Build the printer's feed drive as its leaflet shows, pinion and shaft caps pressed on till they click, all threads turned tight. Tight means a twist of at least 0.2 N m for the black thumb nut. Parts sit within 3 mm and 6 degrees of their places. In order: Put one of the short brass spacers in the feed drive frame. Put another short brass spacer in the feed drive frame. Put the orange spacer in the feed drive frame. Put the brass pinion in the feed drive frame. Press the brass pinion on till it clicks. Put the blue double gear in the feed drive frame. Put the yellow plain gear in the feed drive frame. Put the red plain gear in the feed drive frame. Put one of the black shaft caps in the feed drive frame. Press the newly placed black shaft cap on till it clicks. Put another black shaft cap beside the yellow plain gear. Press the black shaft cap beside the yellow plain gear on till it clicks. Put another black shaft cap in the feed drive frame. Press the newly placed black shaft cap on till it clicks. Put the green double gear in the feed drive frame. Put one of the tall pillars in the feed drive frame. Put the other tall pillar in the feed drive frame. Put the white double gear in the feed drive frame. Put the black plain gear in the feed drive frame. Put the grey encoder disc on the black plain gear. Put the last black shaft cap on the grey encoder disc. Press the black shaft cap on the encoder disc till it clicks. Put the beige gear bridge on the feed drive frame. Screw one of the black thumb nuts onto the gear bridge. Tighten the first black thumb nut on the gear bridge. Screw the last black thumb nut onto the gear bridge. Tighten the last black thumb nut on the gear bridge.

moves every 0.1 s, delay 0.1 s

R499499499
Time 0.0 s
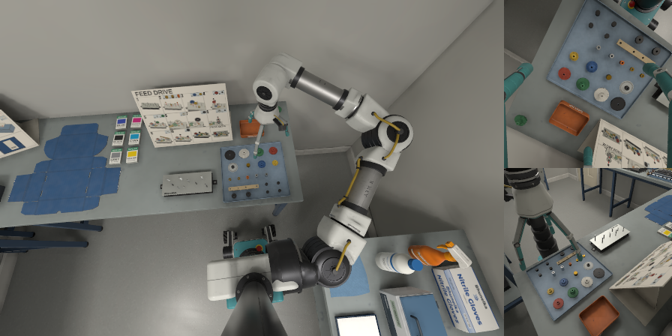C569 R515684359500600500401500488175t500404700i583548700m417548700e595626325

B500505500
B500519500
B500535500
B500546500
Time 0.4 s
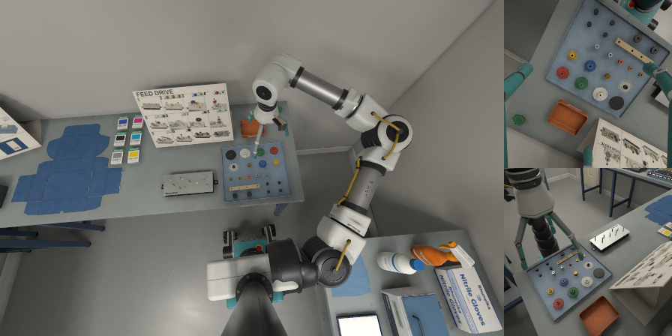C569 R511684358499600500401499488175t500404700i583548700m417548700e589625325

B500547500
B500538501
B500520501
hold
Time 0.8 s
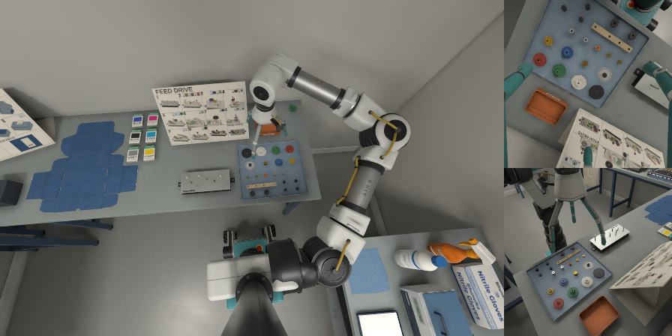C569 R516684359501600500401501487175t500404700i583548700m417548700e600625326

hold
hold
hold
hold
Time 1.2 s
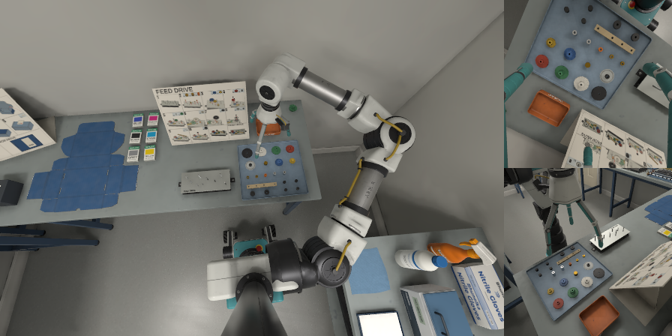C569 R515684359499600500401499488175t500404700i583548700m417548700e596626325

hold
hold
hold
hold
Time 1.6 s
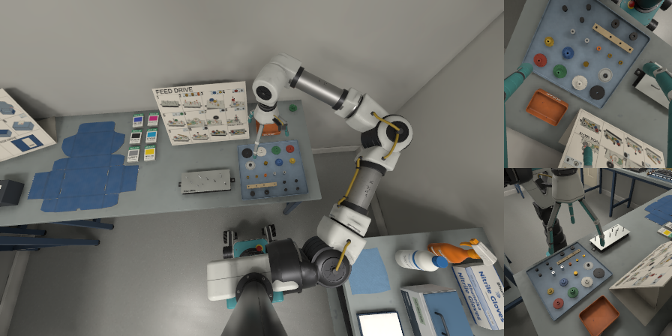C569 R514684359500600500401500488175t500404700i583548700m417548700e595626325

hold
R497505495t500503500i497499500m503499500 B500500500
R492512490500499500500t500509500i492496500m508496500
R485522482500498500500t500512500i490494500m510494500
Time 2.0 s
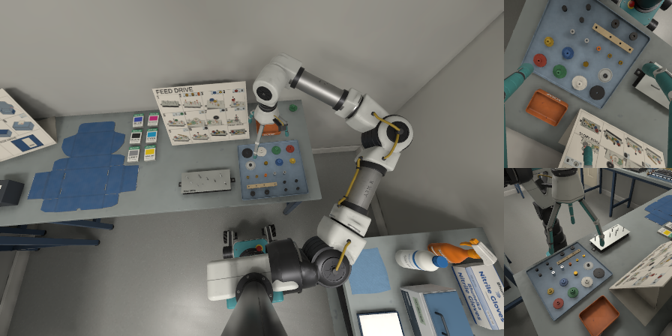C569 R514685358500600500401500488170t500408700i579546700m421546700e595626325

R481531477500497500500t500511500i491494500m509494500
R478539472500496500500t500511500i491494500m509494500
R475546469500495500500t500511500i491495500m509495500
R474550467500494500500t500511500i491495500m510495500
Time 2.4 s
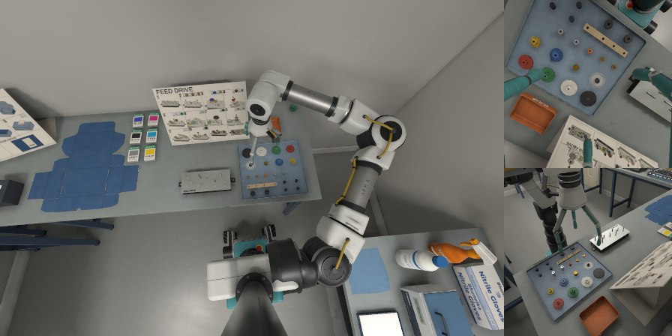C569 R507697350500600500401500483139t500424700i566538700m434538700e593631328

R474553467500494500500t500511500i490495500m510495500
R476554469500494500500t500511500i490495500m510494500
R478555471500495500500t500511500i490494500m509494500e484523511
R482552476500495500500t500511500i490494500m510494500e487522509
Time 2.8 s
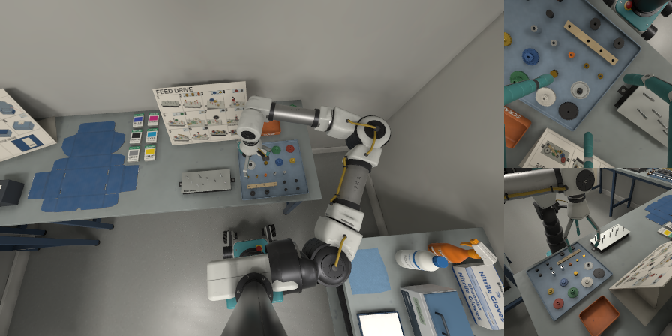C569 R500715340501600500403501477110t500439700i554531700m446531700e587638332

R486546481t500511500i490494500m510494500
R491536488500497501500t500511500i490494500m510494500
R494527493t500512500i490494500m510494500
R497516497t500512500i490494500m510494500
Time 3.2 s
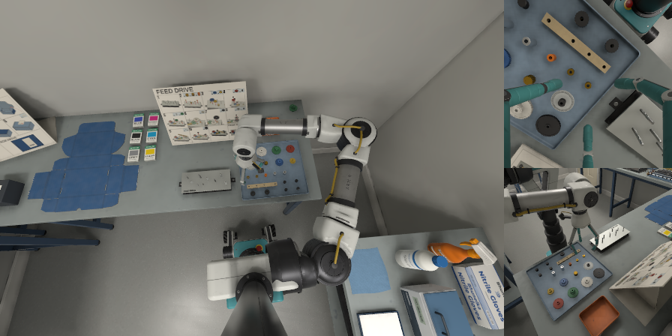C569 R496729335500600500404500473080t500454700i541524700m459523700e584644335

Rt500512500i490494500m511494500
Rt500512500i489494500m511494500
Rt500513500i489494500m511494500
Rt500513500i489494500m511494500
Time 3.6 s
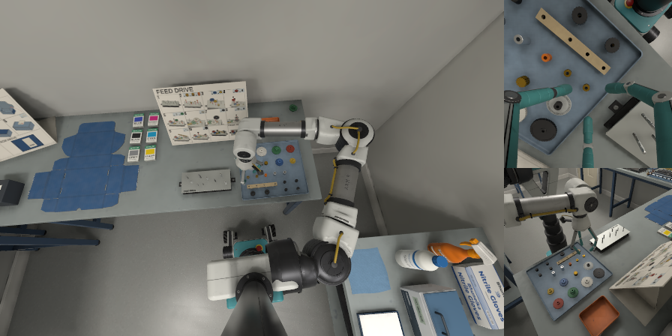C569 R496731335500600500404500473049t500471700i527516700m473516700e584645335

Rt500511500i489493500m511494500
Rt500506500i495497500m505497500
Ri495497500m504497500
R499498498t500506498i493496498m507496498
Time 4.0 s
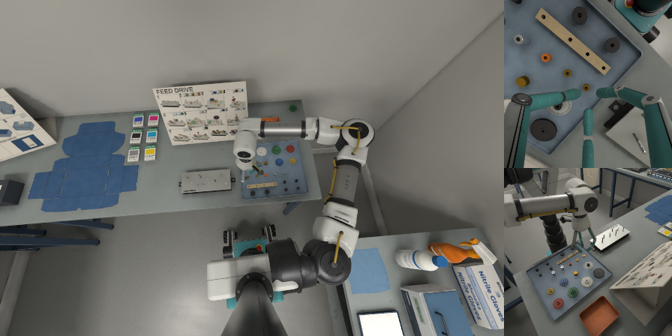C569 R496731335500600500404500473027t500481700i518510700m482510700e584645335

Rt500501500i498499500m502499500
Rt500499500
hold
hold
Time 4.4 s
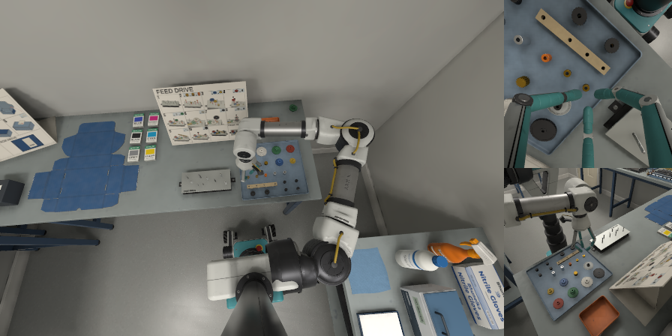C569 R496731335500600500404500473023t500482699i516509700m484509700e584645335

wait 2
R500501499
R501503499
R503505499
R503505499
R502506499
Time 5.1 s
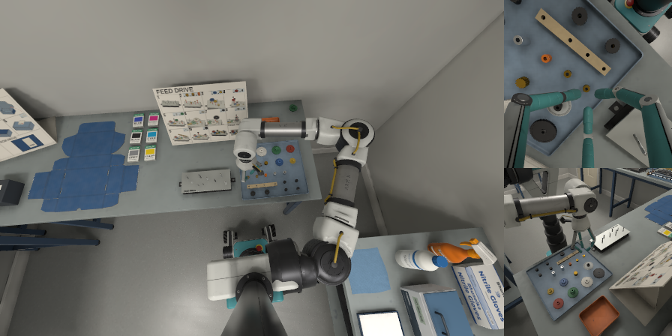C569 R497732335500600500404500473023t500482699i516509700m484509700e584646334

R500506499
R499507499
R499507499
R499507499
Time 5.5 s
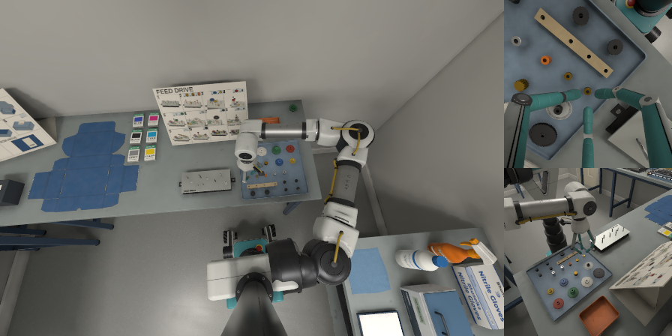C569 R497734335500600500404500473023t500482699i516509700m484509700e584647335

R500507499
R499507499
R499507499
R499506499
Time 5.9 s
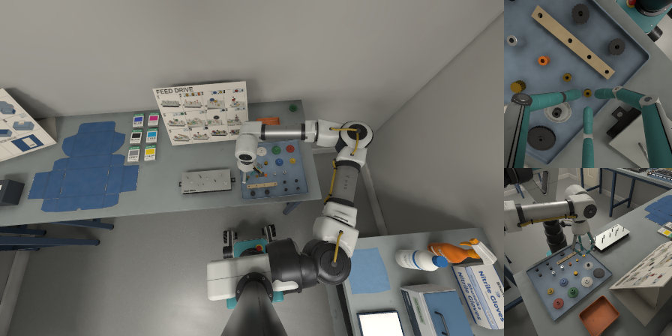C569 R497737335500600500404500473023t500482699i516509700m484509700e584649335

R499506499
R499506499
R499507499
R499507499
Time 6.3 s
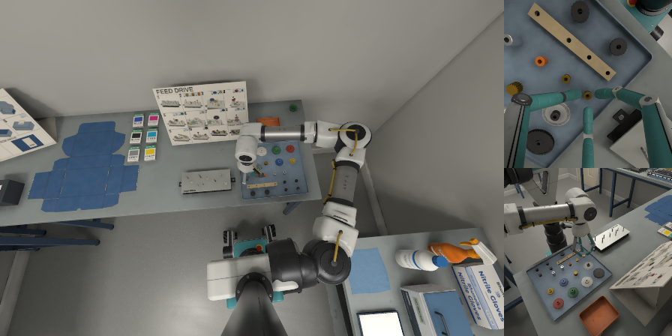C569 R497739335500600500404500473023t500482699i516509700m484509700e584650335

R500507499
R500506499
R500506499
R499507499
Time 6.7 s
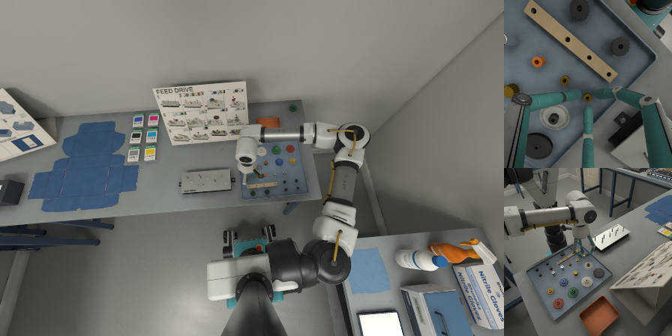C569 R497742335500600500404500473023t500482699i516509700m484509700e584651335

R499507499
R499507499
R499499499
hold
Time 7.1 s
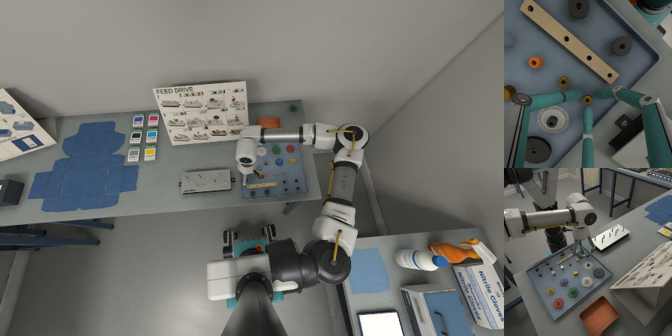C569 R497743335500600500404500473023t500482699i516509699m484508699e584652335

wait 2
Rm499501500
hold
Rt500501500i498500500m501500500
Rt500504500i495498500m504498500
